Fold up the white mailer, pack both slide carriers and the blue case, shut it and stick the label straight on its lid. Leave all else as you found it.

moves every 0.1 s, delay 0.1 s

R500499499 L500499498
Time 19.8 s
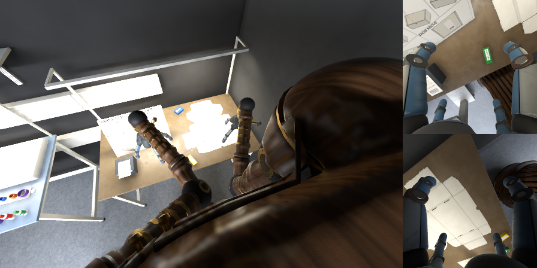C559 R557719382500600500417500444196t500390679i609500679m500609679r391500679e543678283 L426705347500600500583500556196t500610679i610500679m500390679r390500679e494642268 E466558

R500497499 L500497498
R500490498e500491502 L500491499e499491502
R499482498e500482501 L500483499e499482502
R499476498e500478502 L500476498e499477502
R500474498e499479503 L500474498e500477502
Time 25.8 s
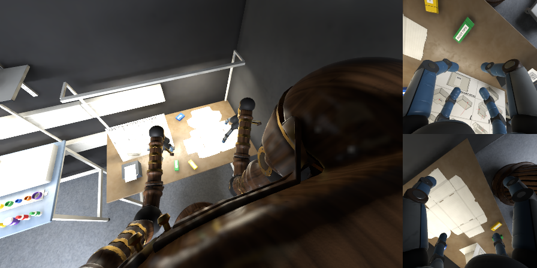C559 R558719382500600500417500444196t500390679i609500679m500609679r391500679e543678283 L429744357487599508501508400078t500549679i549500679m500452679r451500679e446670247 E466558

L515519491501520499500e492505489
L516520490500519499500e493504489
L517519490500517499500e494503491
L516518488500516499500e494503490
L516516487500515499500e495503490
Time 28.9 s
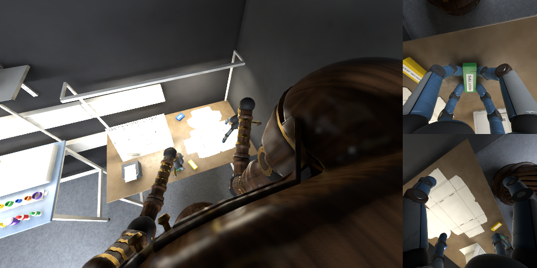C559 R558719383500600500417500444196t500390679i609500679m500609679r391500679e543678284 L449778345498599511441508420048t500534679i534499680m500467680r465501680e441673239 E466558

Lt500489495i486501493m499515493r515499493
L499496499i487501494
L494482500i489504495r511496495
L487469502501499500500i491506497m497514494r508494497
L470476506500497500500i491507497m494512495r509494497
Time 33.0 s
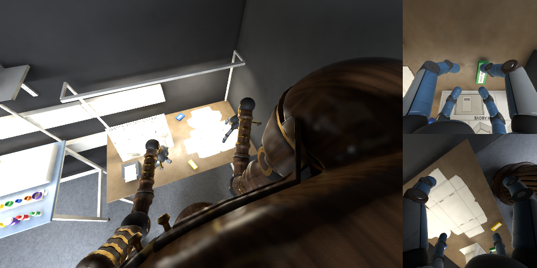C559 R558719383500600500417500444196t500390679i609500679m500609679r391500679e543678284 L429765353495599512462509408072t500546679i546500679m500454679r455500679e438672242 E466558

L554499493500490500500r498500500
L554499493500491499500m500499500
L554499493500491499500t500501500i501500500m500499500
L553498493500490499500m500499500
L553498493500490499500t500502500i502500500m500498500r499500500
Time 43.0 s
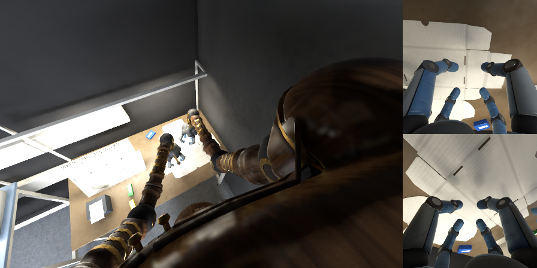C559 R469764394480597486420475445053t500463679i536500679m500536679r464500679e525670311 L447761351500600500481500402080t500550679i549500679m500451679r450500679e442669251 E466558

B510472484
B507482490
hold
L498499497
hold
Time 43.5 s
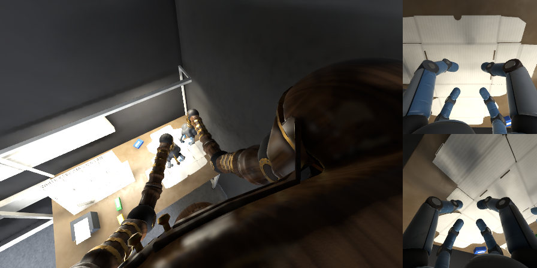C559 R468764393479597486420475445053t500463679i536500679m500536679r464500679e522670308 L446761350500600500481500402080t500550679i549500679m500451679r450500679e439669247 E466558

hold
hold
hold
hold
hold
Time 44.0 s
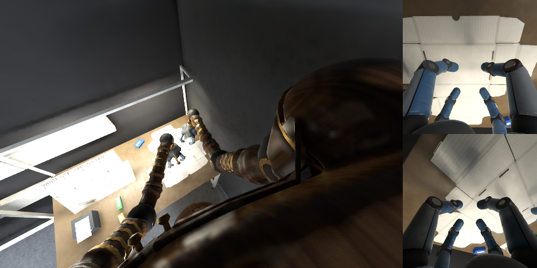C559 R469764395480597486420476445053t500463679i536500679m500536679r464500679e523670311 L447761352500600500481500402080t500550679i549500679m500451679r450500679e441669250 E466558

hold
hold
E508503
E532510
E565520
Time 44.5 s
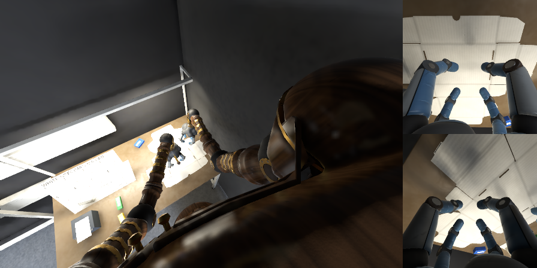C560 R472764395480597487419476447053t500463679i536500679m500536679r464500679e524669310 L449761353500600500479500402080t500550679i549500679m500451679r450500679e441669251 E467558

E594528
L500499499 E608532
E602531
E577523
hold
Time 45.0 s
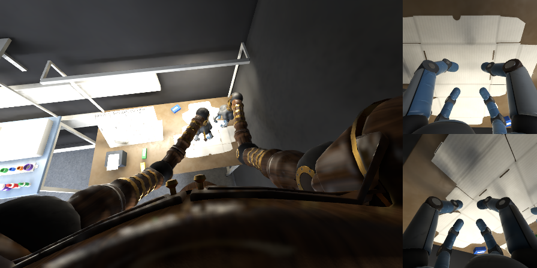C568 R553761391476597498403476491053t500463679i536500679m500536679r464500679e559667291 L513758364500600500436500423080t500550679i549500679m500451679r450500679e458666278 E496567

hold
hold
hold
hold
hold
hold
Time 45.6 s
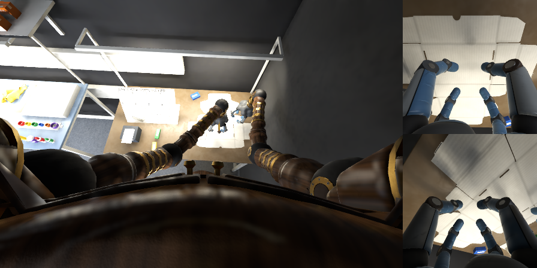C570 R569761385476597501403476501053t500463679i536500679m500536679r464500679e565666285 L526757363500600500428500430080t500550679i549500679m500451679r450500679e463665282 E502569

R516509498 L498515498
R529517496 L498531498
R523512497 L498536498
L499531499
L498522498
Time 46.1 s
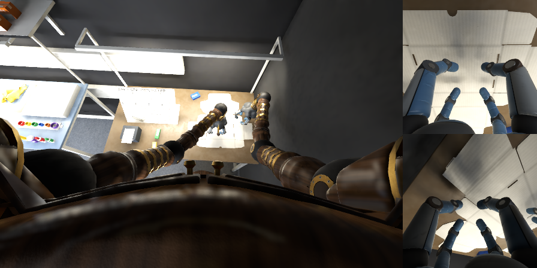C570 R577766384475597500403475501053t500463679i536500679m500536679r464500679e568665288 L525772362499600500428499430080t500550679i549500679m500451679r450500679e465663286 E502569

L498513498
R498499498 L498510498
L498512497i501500500
hold
L497512497m500499501
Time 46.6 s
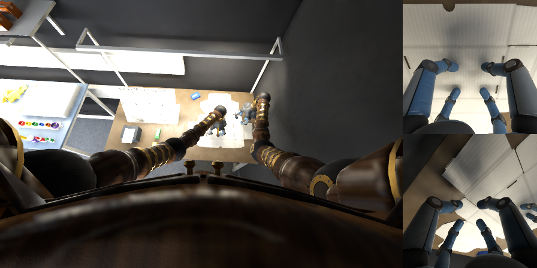C570 R578766385476597501403476501053t500463679i536500679m500536679r464500679e568665289 L527775364500600500428500430079t500550678i549500678m500451678r450501678e468662290 E502569

Lr500499501
Lm500499501
Lt500496499i496499499m500504499r505499499
Lt500493498i491499498m500509498r509499498
R499498499 Lt500492498i489499497m500511497r511499497
Lt500491498i489500497m500511497r512499497
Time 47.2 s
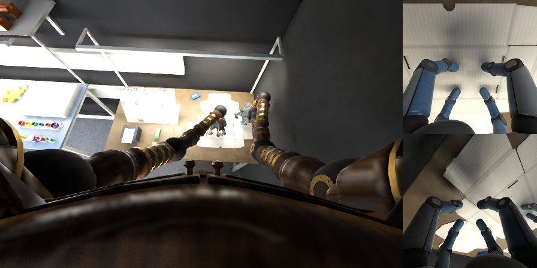C570 R578766385476597501403476501053t500463679i536500679m500536679r464500679e568665289 L526775363499600500428499430074t500549678i545500677m500455677r455500677e468661289 E502569

R499498500 Li494500499m500507499r506500499
Lt500495500i500500501m500500501r500500501
Lt500497501i504500502m500495502r496500502
Lt500498501i506500502m500493503r493500502
R499505499 L499507499t500500502i508500503m500491504r492500503
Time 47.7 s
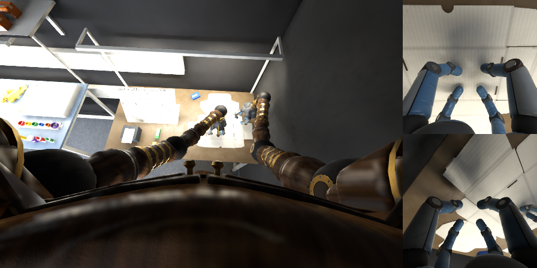C570 R578765385476597501403476501053t500463679i536500679m500536679r464500679e568665289 L526775363498600498428497430065t500547677i538500675m500462675r462500676e468661290 E502569

R498515499 L499504499i508500503r492500503
R497519498 L499503498t500501501i507500502m500491503r493500502
R496515497 Li506500501
R495508495 L499504498i505500501m500493502r495500501
R493502493
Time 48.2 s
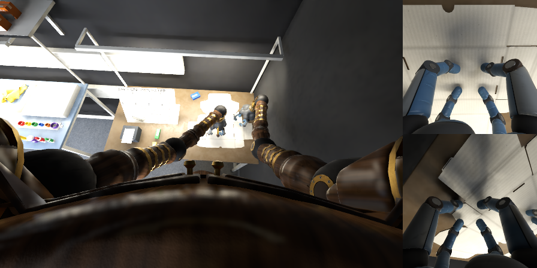C570 R576773383476597500403476501053t500464679i536500679m500536679r464500679e568664290 L526775362499600499428499430072t500548678i545500677m500457677r455500677e467662288 E502569

R492500492 L497504497r496500501
R493500493t500499500 L496504496
R492500494 L493504494i503500501
R489500491 L488504491t500502501m500496501
R484501487 L483504487
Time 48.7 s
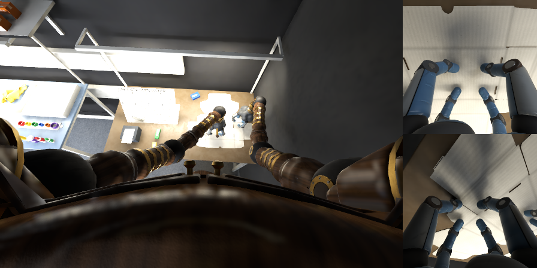C570 R572773380476597501403476501056t500461679i536500679m500536679r464500679e566666285 L524775361500600500428500431074t500547678i547500678m500453678r453500678e464664284 E502569

R480501484 L479504483
R477501481t500503499 L477504481
R474502480 L474505480
R472502479t500504499 L472505479
R471502478t500505499 L471505478
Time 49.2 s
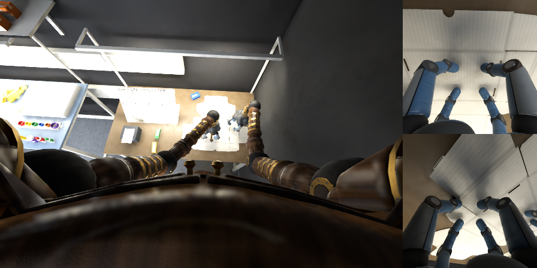C570 R561773372477597501403477501056t500461679i536500679m500536679r464500679e562671273 L512775353500600500428500431076t500547678i548500678m500452678r452500678e454670272 E502569

R470502477 L471505476
R469501477t500505499 L471505476
R469501477 L471505477
R471502478t500505498 L472505478
R473502479t500506498 L473505479
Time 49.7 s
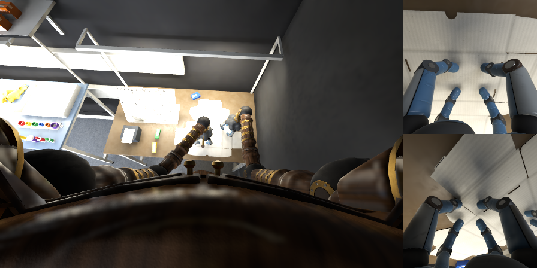C570 R547773361477597501403477501055t500462679i536500679m500536679r464500679e559673260 L498775341500600500428500431076t500548678i548500678m500452678r452500678e445674256 E502569

R475501481 L476505481
R479501484 L480505484
R482501486 L483505487
R486501490t500505498 L487505489
R490501493 L491505492
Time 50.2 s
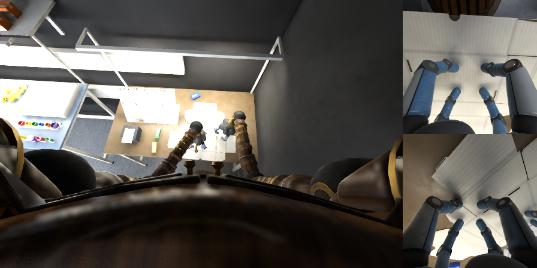C570 R538773354477597501403477501054t500463679i536500679m500536679r464500679e559674253 L489775334500600500428500431076t500548678i548500678m500452678r452500678e440675247 E502569

R497500498 L494507495
R504499504 L497511497
R511494509499501504500t500501500i495500500m500496500r505500500 L497512497
R515487511500501510500t500497501 L497512497
R517482511500500515500i490500500m500490500r510500500 Lt500500501i499500500m500502500r501500500
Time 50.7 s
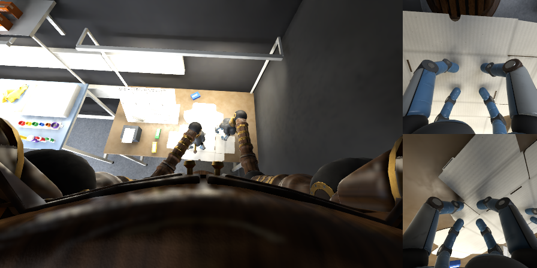C570 R541770357470595501405470502049t500465678i533500679m500534679r467500679e559674257 L488775334500600500428500430076t500548678i548500678m500452678r452500678e440675247 E502569

R517479510500500516500i495500500m500495500r505500500 Lt500499500i497500500m500503500r503500500
R513483508501500513500i495500500m500495500r505500500 Lt500498500m500504500
R506492504t500501500i498500499m500498499r502500499 Li496500500r504500500
R501498500500500502500t500505498i494500497m500494497r507500497 Lt500497500i495500500m500505500r505500500
Rt500505500i498500500m500497500r502500500
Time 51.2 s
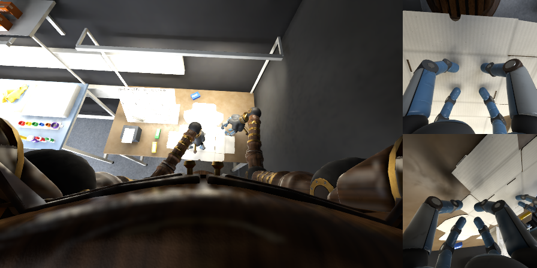C570 R545764360453588501412453501042t500465678i526500678m500526678r474500678e561674260 L488775334500600500428500430076t500548678i547500677m500452677r453500678e440675247 E502569

Rt500509501i499500501r501500501
Rt500499500i499500500m500500501r501500500 Lt500499500i498500500m500502500r502500500
Rt500504497i491500496m500491496r509500496 Li500500501m500501500r500500501
R499500500t500504500i500500501m500500501r499500500 Lt500500501i501500501m500500501r499500501
Rt500504500i498500499m500498499r502500499 Li502500501m500499501r498500501
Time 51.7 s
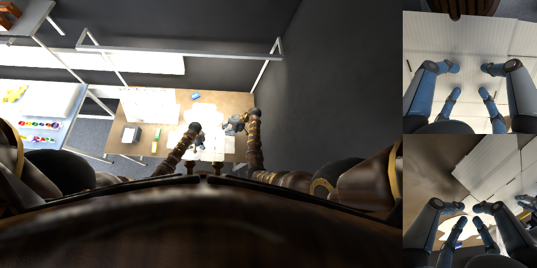C570 R545764360453588501412453501029t500472677i520500677m500520677r480500676e561673261 L488775334500600500428500430074t500547678i545500677m500454677r455500677e440675247 E502569

Rt500505498i495500497m500495497r505500497 Lt500501501m500498501
Rt500500501i503500501m500503501r497500502 Li503500501r497500501
Rt500500501i501500501m500501501r498500501
R500501500t500503499i497500499m500496499r503500499
R499509499500501500500t500508496i489500494m500488494r512500494
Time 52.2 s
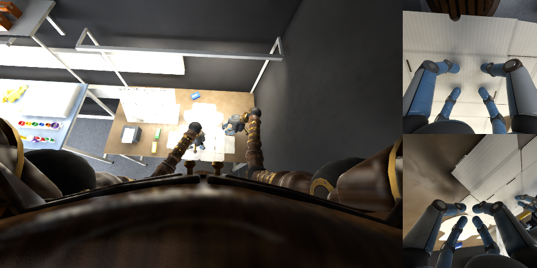C570 R546764360453588501412453501026t500476678i520500677m500521677r479500677e561673261 L488775334500600500428500430074t500547678i545500677m500454677r455500677e440675247 E502569

R498516499500503500500t500500501i504500502m500504502r496500502
R497520499500504499500 Lt500502501
R496519500500504499500
R489511500
R484502501
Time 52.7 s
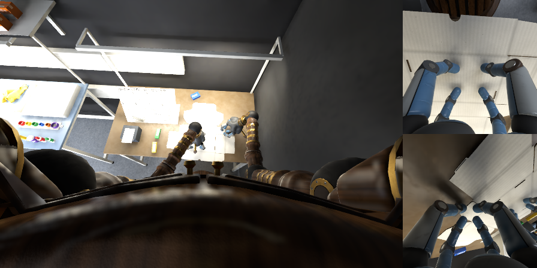C570 R543773360453588503412453506028t500476678i524500679m500524679r476500679e561673262 L488775334500600500428500430074t500548678i545500677m500454677r455500677e440675247 E502569

R488499500 Lt500501501i502500501r498500501
R493499499t500499501 Lm500499501
R495496499t500501500 L498512497t500500501
R496492499
R496486499500500503500t500504498 Lr499500501
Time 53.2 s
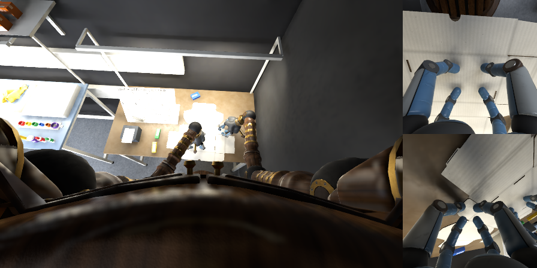C570 R540771360454589503411454506033t500471681i524500679m500524679r475500679e560674261 L488775334499600500428499430074t500548678i545500677m500454677r454500677e440675247 E502569

R494481499501500505500t500505498
R491479500501500508500t500507497
R487479500501500512500t500508497
R482482501501499513500t500509497
R478486501501499513500t500508497
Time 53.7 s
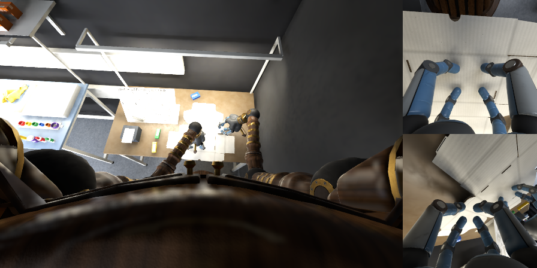C570 R536759361442581505419442506027t500477678i524500679m500524679r475500679e561674259 L487775335499600500428499430074t500548678i545500677m500454677r454500677e440675247 E502569

R475492501500500512500 Lr498500501
R475496501500500509500t500497502
R474500501t500494504
R473504501500500500500t500491505
R472508501500500495500t500488506 Lt500501501
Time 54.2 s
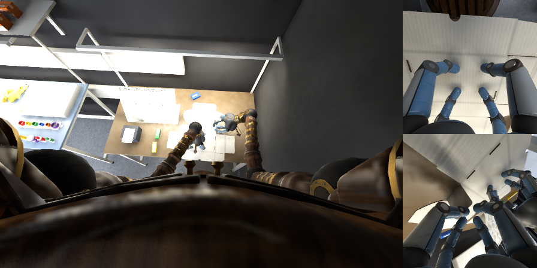C570 R523757362434575505426433506019t500486674i524500679m500524679r475500679e560674260 L488775334499600500428499430074t500548678i545500677m500454677r454500677e440675247 E502569

R472513501499500491500t500486507
R473518501499500488500t500483508
R475521502499500486500t500489504
R478523502499500485500
R482524501500500485500t500499500 Lt500500501r499500501
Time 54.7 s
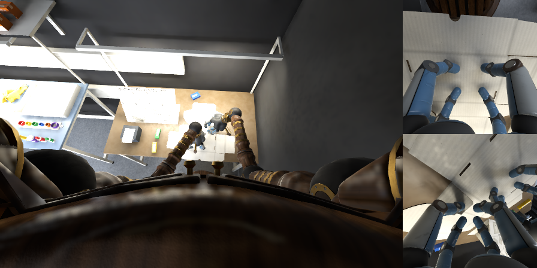C570 R510767362452588503413452507035t500469681i524500679m500524679r475500679e557673263 L488775334499600500428499430074t500548678i545500677m500454677r454500677e440675247 E502569

R489515500500500491500t500501500
R495502499500500497500t500499501
R499484498
R503464498
R511454497t500501500 Lr498500501
